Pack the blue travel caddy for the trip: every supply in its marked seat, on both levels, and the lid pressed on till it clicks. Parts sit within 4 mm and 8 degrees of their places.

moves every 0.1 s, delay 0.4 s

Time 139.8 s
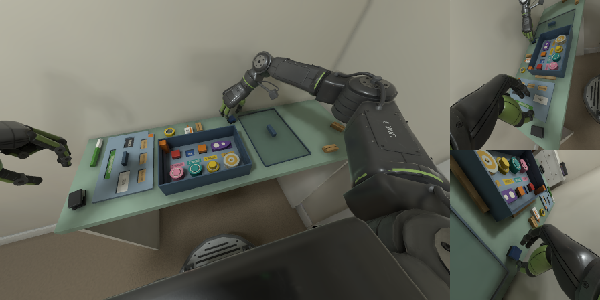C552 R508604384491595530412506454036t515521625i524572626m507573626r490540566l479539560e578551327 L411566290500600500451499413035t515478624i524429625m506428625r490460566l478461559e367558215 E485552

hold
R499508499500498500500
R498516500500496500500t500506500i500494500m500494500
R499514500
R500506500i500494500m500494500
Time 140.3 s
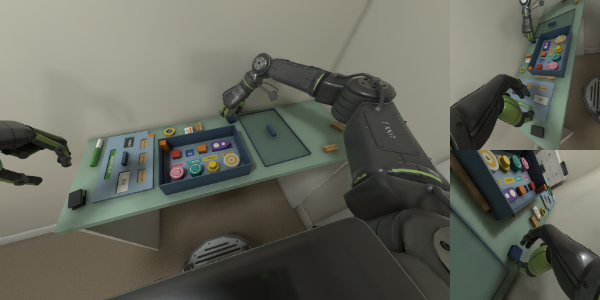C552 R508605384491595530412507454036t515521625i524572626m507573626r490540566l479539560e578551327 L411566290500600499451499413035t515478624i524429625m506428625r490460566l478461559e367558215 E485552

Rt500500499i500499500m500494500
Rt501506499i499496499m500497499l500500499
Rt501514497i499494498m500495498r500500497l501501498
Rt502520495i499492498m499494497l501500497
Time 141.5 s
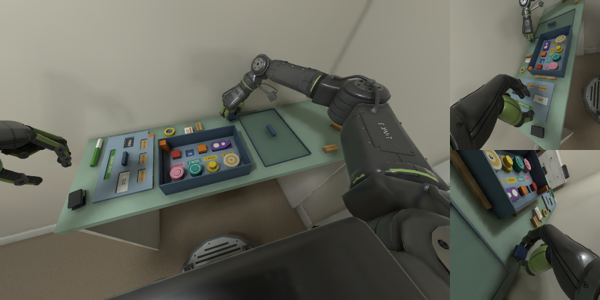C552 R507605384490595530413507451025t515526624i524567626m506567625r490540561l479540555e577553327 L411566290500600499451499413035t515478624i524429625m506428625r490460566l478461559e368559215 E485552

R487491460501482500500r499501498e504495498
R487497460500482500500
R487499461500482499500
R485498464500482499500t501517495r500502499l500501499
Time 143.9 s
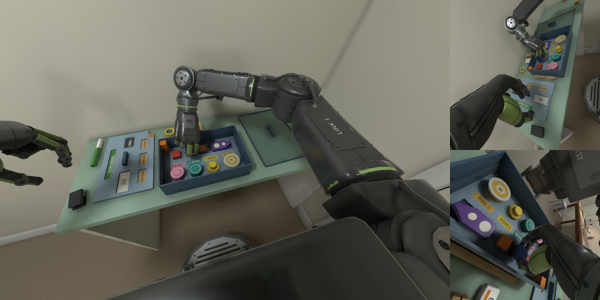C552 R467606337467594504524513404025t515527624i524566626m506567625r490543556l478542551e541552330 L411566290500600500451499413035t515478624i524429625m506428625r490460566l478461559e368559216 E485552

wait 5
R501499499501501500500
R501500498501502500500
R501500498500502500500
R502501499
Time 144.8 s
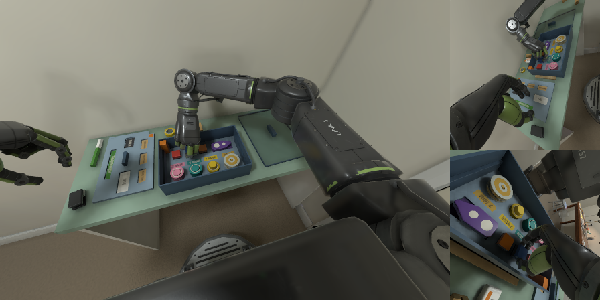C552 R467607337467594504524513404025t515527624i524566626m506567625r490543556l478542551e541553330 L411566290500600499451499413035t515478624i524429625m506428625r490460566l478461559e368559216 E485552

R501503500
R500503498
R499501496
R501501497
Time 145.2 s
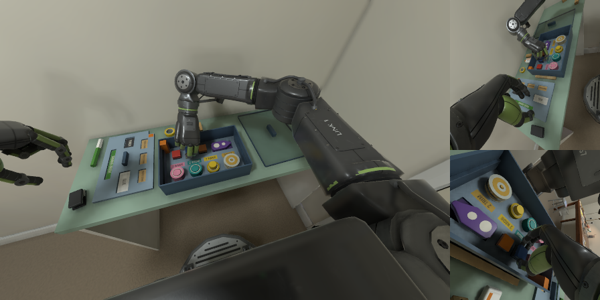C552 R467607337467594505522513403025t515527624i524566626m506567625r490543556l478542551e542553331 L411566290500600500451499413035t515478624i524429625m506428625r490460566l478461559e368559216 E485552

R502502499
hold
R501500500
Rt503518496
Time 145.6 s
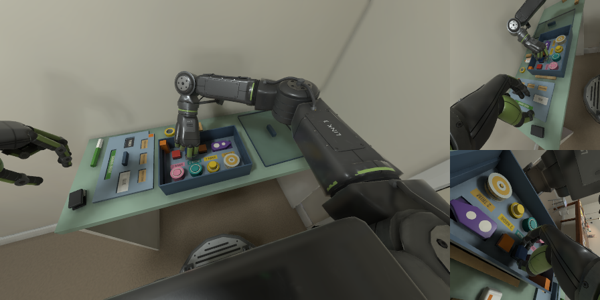C552 R467608336467594505522513403025t514526624i524566626m506567625r490543556l478542551e542554331 L411566290500600500451499413035t515478624i524429625m506428625r490460566l478461559e368559216 E485552

hold
hold
R501500500
hold
hold
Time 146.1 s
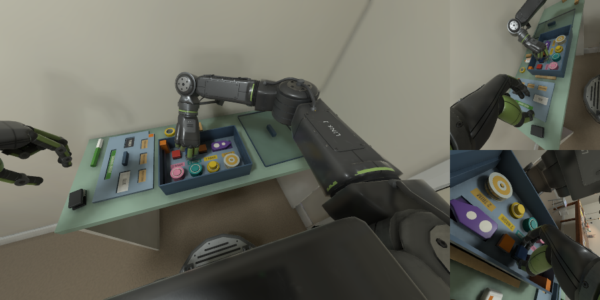C552 R467609336467594505522513403025t514526624i524566626m506567625r490543556l478542551e542554331 L411566290500600500451499413035t515478624i524429625m506428625r490460566l478461559e368559216 E485552

L505503511501503500500t500508500i500492500m500493500
R501499500t502513497i499493498m500494498 L511509523501507500500
Rt501505499i500498499m500498499 L516514535501511501500
Rt500499500i500501500m500501500 L518516542501513502500
Rt500497500i500503500m500503500 L519517544501513502500
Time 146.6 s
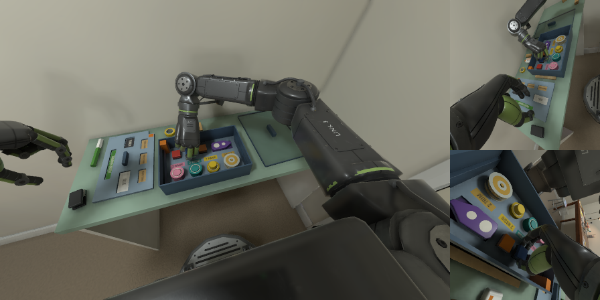C552 R467609336467594505522513403025t514526625i524566626m506567625r490543556l478542551e542555331 L411566290500600500451499413035t515478624i524429625m506428625r490460566l478461559e368559216 E485552

Rt500495500i500505500m500505500 L519517543502514502500
Ri500506500m500505500r500498504l501498502 L520518544502514502500
R501497499t500498500i500506500m500502500l501498505 L519518544502514501500
R501488499r500498507l500499504e500492500 L519518545503514501500
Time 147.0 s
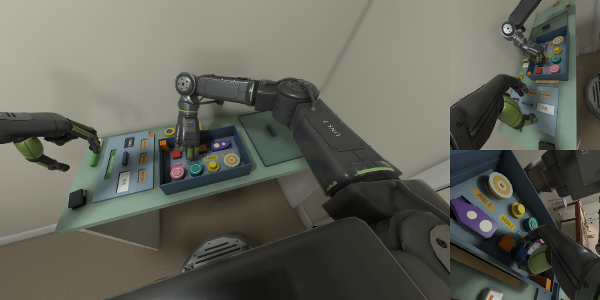C552 R467609336467594505522513403027t515525625i524567625m507567625r490543556l478542551e542554330 L417572304499600501439500421050t515485624i524421625m506421625r490460566l478461559e370569235 E485552

R501476499t500501500i500501500r500500504l500499503e500486501 L519518545503514501500
R501463499i500499500r500500504e498479500 L519517545503514501500
R501453499i500498500r500500502l500500502 L518518544503513501500
R501446499500501500500r500500502l500500502 L517519543503513501500
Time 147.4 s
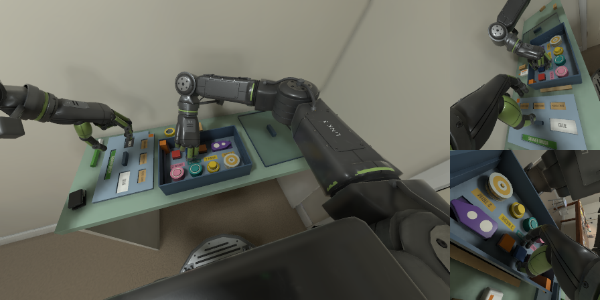C552 R467608336467594505522513403037t514521625i524572625m507572625r490541559l479540553e542554330 L425580323497600502424499435050t515486624i524421625m506421625r490460566l478461559e378575255 E485552

R503444499500502500500r500500502 L517521543503513501500
R508448498500506499500l501500502e505474497 L516523540502512501500
R514453498500512498500r500499501e514474497 L514524536502511501500
R520465497499516498500e523480498 L510522525502507501500
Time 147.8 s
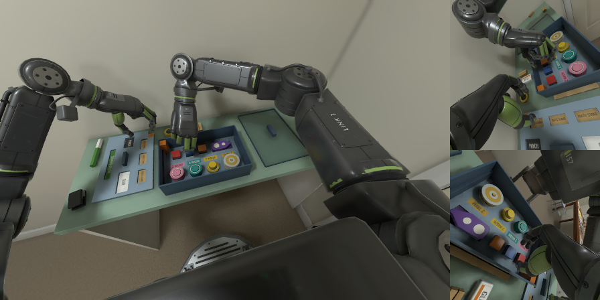C552 R467594336467594505522513403036t515521625i524573625m507572625r490541564l478539556e542546330 L433589342497600506412500452050t515486624i524421625m506421625r490460566l478461559e389577270 E485552

R522479496499518498500e529488498 L505519513502504500500
R522489496499519498500 L502512506
R522495496499519497500 L500506502
R522498496498519497500 L500501500
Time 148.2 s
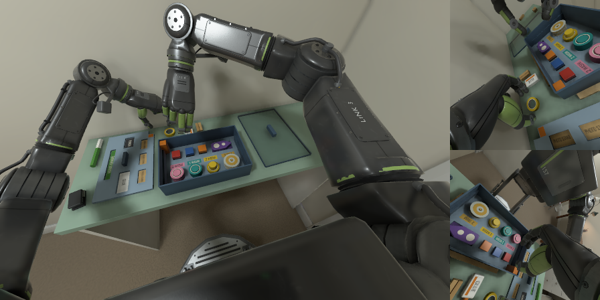C552 R469575336468595508516513402035t515522625i524572625m507572625r490541566l479539559e545535329 L439598358497600508405500468050t515486624i524421625m506421625r490460566l478461559e402575283 E485552

R523499496498519498500
R522499497498519498500e530497494
R522499497498519498500e530496492
R522498496498519498500
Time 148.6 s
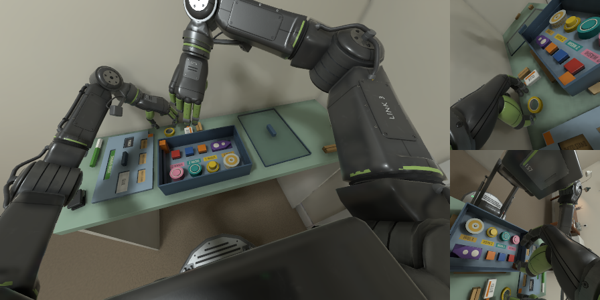C552 R479566335476596515486512402035t515522625i524572625m507572625r490540566l479539559e558531328 L441605364497599510404500473050t515486624i524421625m506421625r490460566l478461559e406576285 E485552

R522499496498519499500
R522499497498518499500
R522499497498519499500
R522498497498519499500
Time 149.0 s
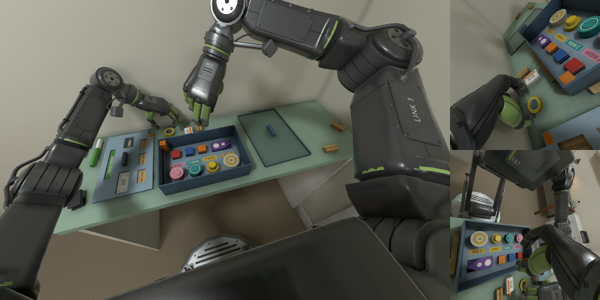C552 R489566334484597518459510409035t515522625i524572625m507572625r490540566l479539559e571530325 L441605364497599510404500473050t515486624i524421625m506421625r490460566l478461559e405576285 E485552

R522499497497519499500e527498485
R522499497497519499500
R521499496497519499500
R522499496497519499500
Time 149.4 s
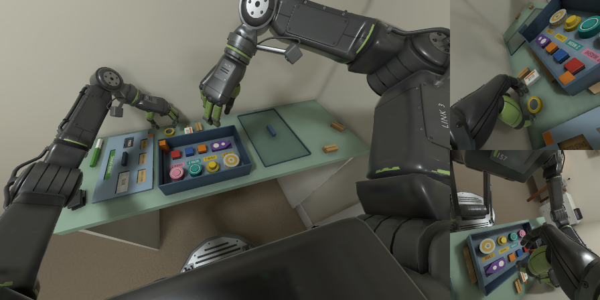C552 R497566333490598518439508422035t515522625i524572625m507572625r490540566l479539559e584530321 L441605364497599510404500473050t515486624i524421625m506421625r490460566l478461559e405576285 E485552

R522499497498519500500
R522498497498519500500
R521498497497518500500
R521499497497519500500
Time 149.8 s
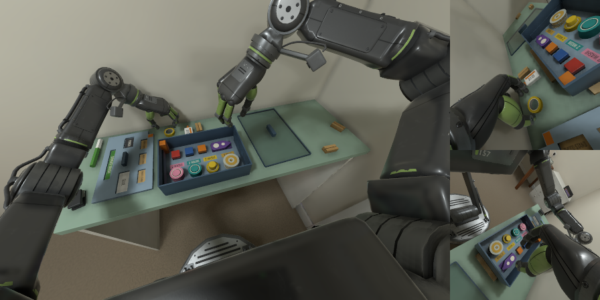C552 R508566332497599516417506445035t515522625i524572625m507572625r490540566l479539559e596530314 L441605364497599510404500473050t515486624i524421625m506421625r490460566l478461559e405576285 E485552

R521499497497519500500
R522499497498519500500e519505479
R522498497498519501500e518505478
R521498497498519501500
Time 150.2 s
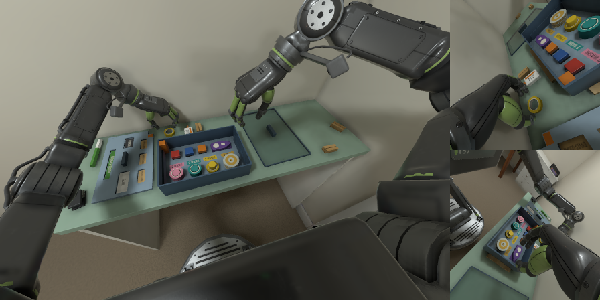C552 R517566331501599512406505467035t515522625i524572625m507572625r490540566l479539559e606533306 L441605364497599510404500473050t515486624i524421625m506421625r490460566l478461559e405576285 E485552

R522499497498519501500
R522499497498519501500
R522498497498519501500
R521498497498518502500
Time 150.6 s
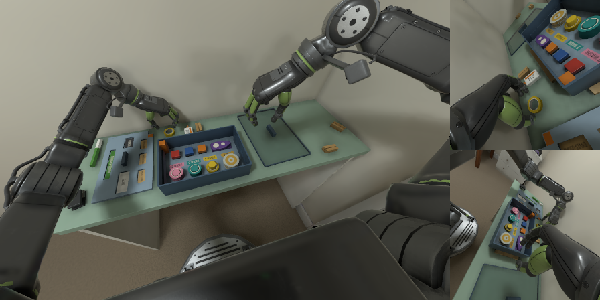C552 R528566330503600507400503498035t515522625i524572625m507572625r490540566l479539559e614536297 L441605364497599510404500473050t515486624i524421625m506421625r490460566l478461559e405576285 E485552

R520499497498518502500
R517499497498515501500
R512498498499511501500
R506498499500506500500
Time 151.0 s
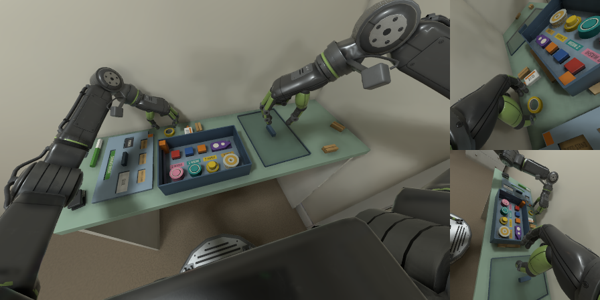C552 R537566329502600503404501527035t515522625i524572625m507572625r490540566l479539559e621541288 L441605364497599510404500473050t515486624i524421625m506421625r490460566l478461559e405576285 E485552

hold
hold
hold
hold
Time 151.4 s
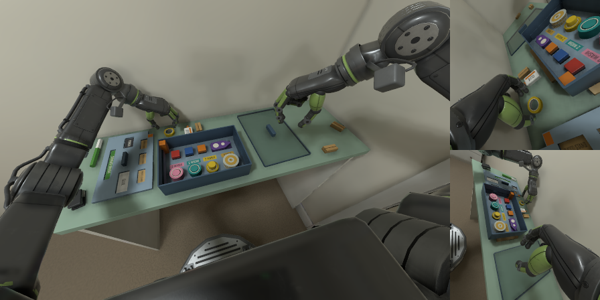C552 R545566328500600500412500547035t515522625i524572625m507572625r490540566l479539559e625546281 L441605364497599510404500473050t515486624i524421625m506421625r490460566l478461559e405576285 E485552

R499499498
R498499498
R498499498
hold
hold
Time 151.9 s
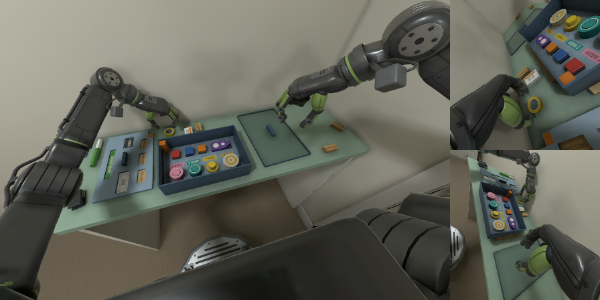C552 R545566328500600500413500549035t515522625i524572625m507572625r490540566l479539559e625546281 L441605364497599510404500473050t515486624i524421625m506421625r490460566l478461559e405576285 E485552

L500508500
L501517502
L501521501
R499499499 L500517500t500494500i500505500m500504500
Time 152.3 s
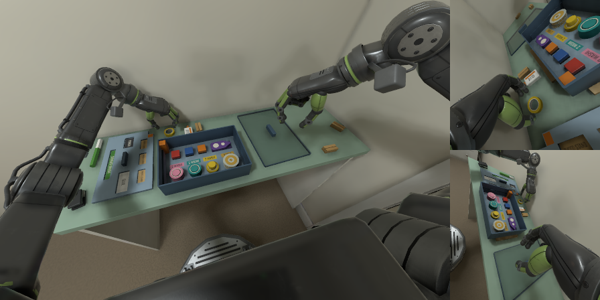C552 R545566328500600500413500549035t515522625i524572625m507572625r490540566l479539559e625546281 L441605364497599510404500473050t515486624i524421625m506421625r490460566l478461559e405576285 E485552

L499512499
L499505499i500505500m500504500
Lt500496500i500504500m500504500
Lt500496500i500504500m500504500
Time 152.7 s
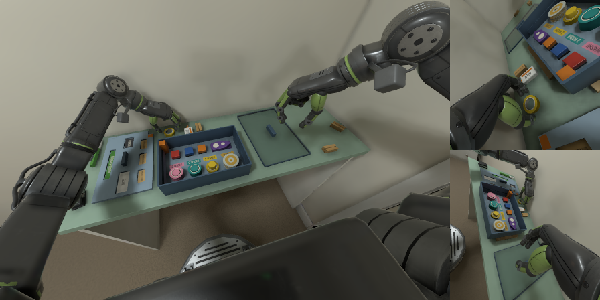C552 R545566328500600500413500549035t515522625i524572625m507572625r490540566l479539559e625546281 L441612365497600510404500473050t515486624i524421625m506421625r490460566l478461559e406578285 E485552

L498502499t500501500m500499500
Li500504500
L498502499500500501500i499505500
L498501498
L497500498t500497500i499501500m500501500
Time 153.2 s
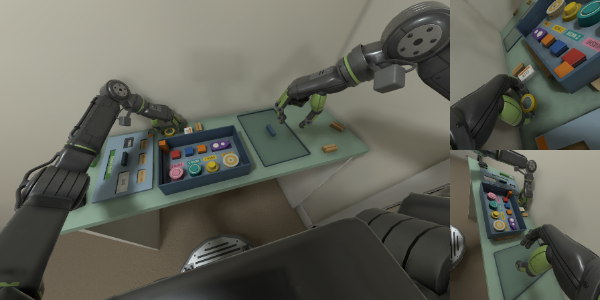C552 R545566328500600500413500549035t515522625i524572625m507572625r490540566l479539559e625546281 L441614365498599510404501473040t515480625i524425625m506426625r490460566l478461559e407580285 E485552

L497499499t500491499i500503500m500504500r500500499l501500499
L498497499t501485498i500505499m500506499r500500497l501500497
L499489499t501486497i499508498m500506498
L500477498t501490499i499507499m500506499r500500497
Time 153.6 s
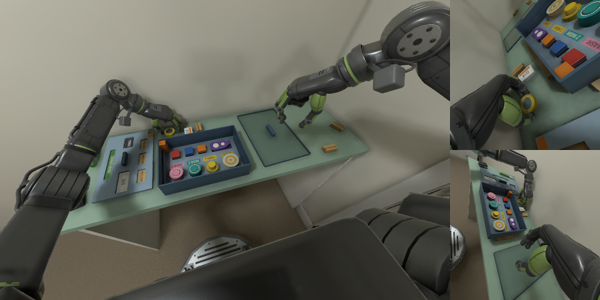C552 R545566328500600500413500549035t515522625i524572625m507572625r490540566l479539559e625546281 L441614365498599510404501473041t515482624i524427625m506424625r490460566l478461559e407580285 E485552

L502462497t501491498r500500497l501500498
L505454494500498500500m500505499l501499498
L516459483500492500500t501490498r500500497l500500498e489491496
L528471472500487500500r500499497l500500498
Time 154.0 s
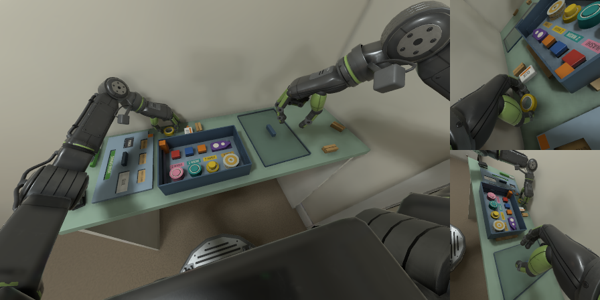C552 R545566328500600500413500549035t515522625i524572625m507572625r490540566l479539559e625546281 L441611365497599510404500473037t515478624i524427625m506426625r490460563l479461557e407579285 E485552

L536483464500484500500t501488498l500500498
L539490462500482499500t501487498i499507499m500505499r500499498l500499498
L540496461499482499500t501486497m500506498r500499498
L540498461499481499500t501485497i499508498l500499499
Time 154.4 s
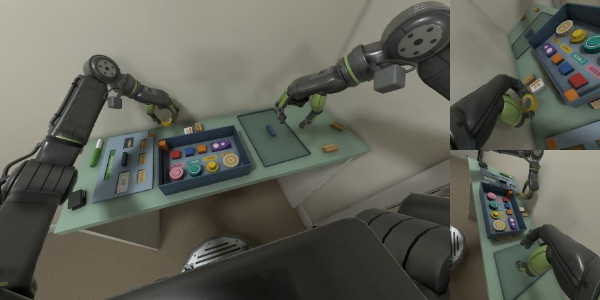C552 R545566328500600500413500549035t515522625i524572625m507572625r490540566l479539559e625546281 L446595360496599510406499466037t515479624i524427626m506427625r490460560l479460554e404574285 E485552

L540500462500481499500r499499499l500499499
L540502461500482499500r499499499
L538505462499482500500
L537510464499483500500
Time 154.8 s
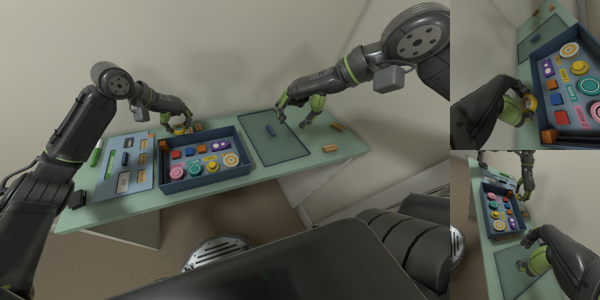C552 R545566328500600500413500549035t515522625i524572625m507572625r490540566l479539559e625546281 L462591345493599509418500442037t515479624i524427626m506427625r490459557l479459552e400579281 E485552

L531514470500485500500
L523518476500488500500
L514520485500493499500
L508519491499497499500
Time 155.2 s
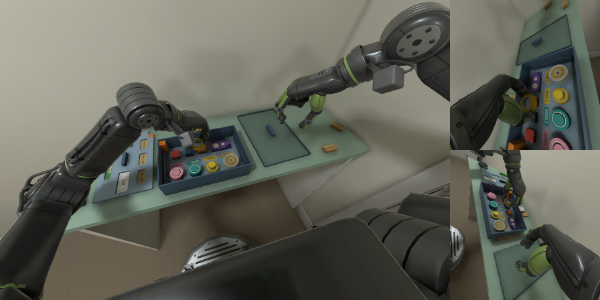C552 R545566328500600500413500549035t515522625i524572625m507572625r490540566l479539559e625546281 L479592329491599507437500422037t515479624i524428625m506427625r490458556l478459551e405583283 E485552

L502512496t500488498i500506499m500505499r500499499
L501506498t500490498i500505499m500504499
hold
L500500499500499500500
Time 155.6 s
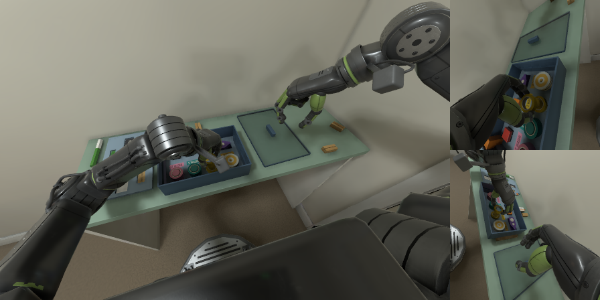C552 R545566328500600500413500549035t515522625i524572625m507572625r490540566l479539559e624546281 L488600320491599506449500414037t515479624i524428625m506427625r490458556l478459551e413588284 E485552

hold
hold
hold
hold
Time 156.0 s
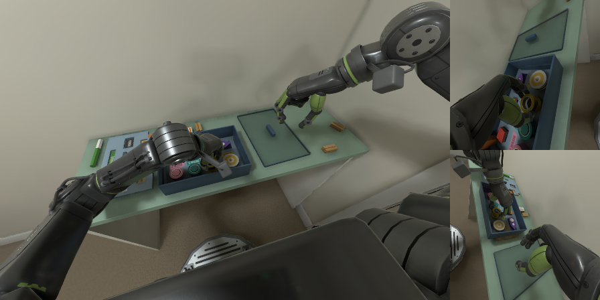C552 R545566328500600500413500549035t515522625i524572625m507572625r490540566l479539559e625546281 L489603320491599505450500414037t515479624i524427625m506426625r490457556l478458551e414591283 E485552

hold
L500501500
L500502501
L500503500
L500504500
L499504499
L499502499t502489498
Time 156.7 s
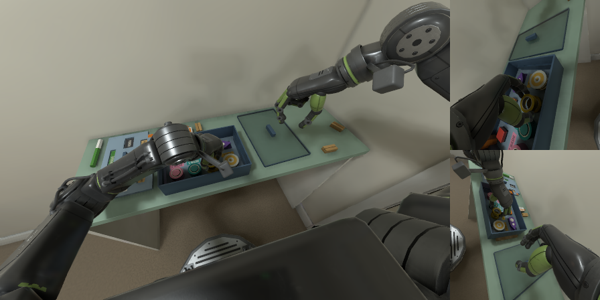C552 R545566328500600500413500549035t515522625i524572625m507572625r490540566l479539559e625546281 L489603320491599505450500413037t515479624i524427625m506426625r490457556l478458551e414591283 E485552

L499501499
L499501499
hold
hold
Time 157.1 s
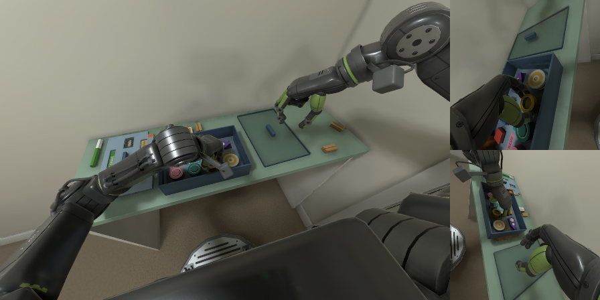C552 R545566328500600500413500549035t515522625i524572625m507572625r490540566l479539559e625546281 L489605320491599505450500413037t515479624i524427625m506426625r490457556l478458551e414592283 E485552

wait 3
L499502500
L499505500t500492499i499504499m500503499
L499504499t500497500i500501500m500501500
L500501499t500501500i500499500m500499500
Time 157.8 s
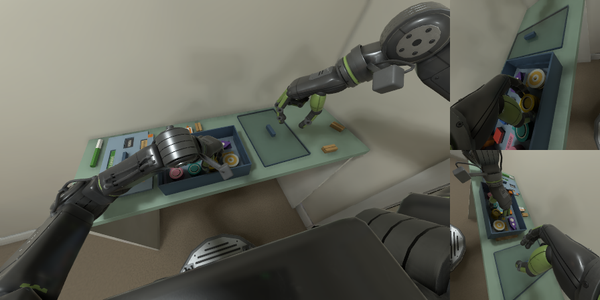C552 R545566328500600500413500549035t515522625i524572625m507572625r490540566l479539559e625546281 L489606320491599505450500413037t516479624i524427625m506426625r490457556l478458551e414592282 E485552

Lt500503500i500497500m500497500
L500497499t500504500i500496500m500495500
L499489499i500496500m500496500
L498479499501501500500t500503500m500499500r500501504l500500502
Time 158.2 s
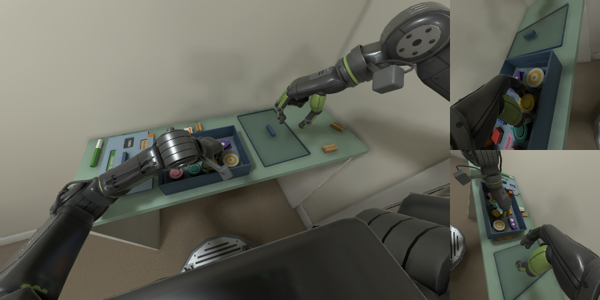C552 R545566328500600500413500549035t515522625i524572625m507572625r490540566l479539559e625546281 L489607320491599505450500413038t515480624i524427625m506426625r490457556l478458551e413593281 E485552

L493469500500502500500r500501503l500501503
L484465501499504499500t500493500i499506500m500506500r500502510l501502508
L468473503498509498500t500487500i499512500m500512500l501502507
L454484504498513497500i500512500m500512500r500501506
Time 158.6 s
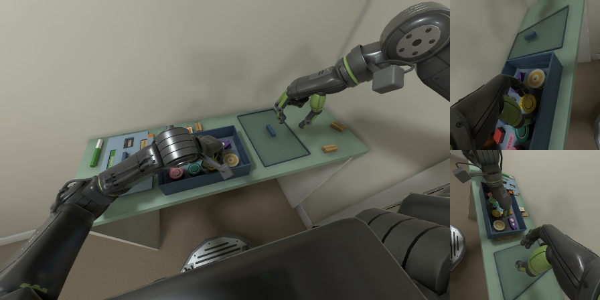C552 R545566328500600500413500549035t515522625i524572625m507572625r490540566l479539559e625546281 L489606320491599505450500413046t515483625i524423625m506422625r490457556l478458551e414592282 E485552

L448492504497514496500t500499500i500501500m500501500
L447495505497514496500t500494498i500503499m500502499r500500499l500500499
L448497505497514496500t500499500i500501500m500501500r501500500l501500500
L448498505496514497500t500493498i499505499m500505499r500500499l500500499
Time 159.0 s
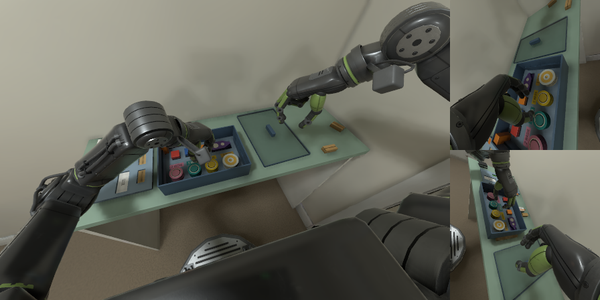C552 R545566328500600500413500549035t515522625i524572625m507572625r490540566l479539559e624546281 L482593321493600504444500417036t515479625i524427625m506427625r490460564l479461558e408586283 E485552

L448499506496514497500t501491498i499506499m500506499r500500497l500500497
L448499506496515497500t500499500i500502500m500503500r500500501l500500501
L448500505497515498500t500501500i500499500m500500501r500500501l500500501
L447501505497515498500t499504502i501499501m500499501r500500502
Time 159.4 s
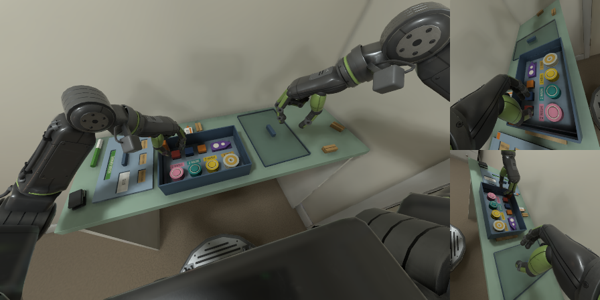C552 R545566328500600500413500549035t515522625i524572625m507572625r490540566l479539559e625546281 L460591323499600501428500431023t515471624i524433625m506433625r490460565l479461559e392585270 E485552

L448503506496514498500t500499500i500501500m500501500
L449507506496514499500t501493498i500504499m500504498r500500497l500500498
L455514505496513500500t500498500i500501500m500501500r499500500l501500500
L462519504497511500500t499503501i500499501m500499501r500500501
